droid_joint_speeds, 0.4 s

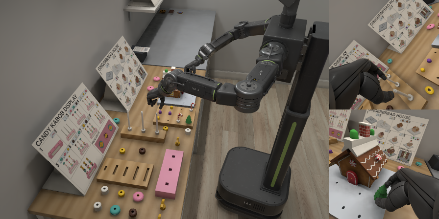R joints 61 38 -86 102 42 -40 74, 519 -17 65, -10 45 -88, 98 22 0, 9, tips 13 24 104, 13 55 105, 5 38 53, -8 35 47, -18 35 43. L joints 80 88 -83 100 82 -51 12, 498 472 201, 0 0 -100, -100 4 0, 17, tips 13 -18 105, 13 -61 105, 5 -36 62, -8 -34 56, -18 -33 50. Torso joints 737. Base. Camera 37 1373 969, 33 -71 -62, -91 -41 -1

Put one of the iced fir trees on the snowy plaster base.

[-0.01, -0.01, -0.06, -0.04, -0.07, 0.05, 0.05, 1.00, 0.000, 0.000, 0.000, 0.000, 0.000, 0.000, 0.000, 0.000, 0.000, 0.000, 0.000, 0.000, 0.000, 0.000, 0.000, 0.00, 0.00, 0.00, 0.00, 0.00, 0.00, 0.00, 0.79, 0.000, 0.000, 0.000, 0.000, 0.000, 0.000, 0.000, 0.000, 0.000, 0.000, 0.000, 0.000, 0.000, 0.000, 0.000, 0.001, 0.000, 0.000, 0.000]
